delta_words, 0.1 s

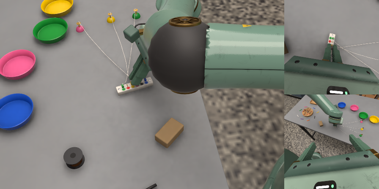R 226 335 639, -65 65 -39, -62 -15 77, 110. L -55 594 526, -49 86 -16, -32 0 95, 7. Camera 623, -5 78 62, 100 7 0

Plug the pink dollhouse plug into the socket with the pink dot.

R right 0 L down 1 tipaway 0 open 15
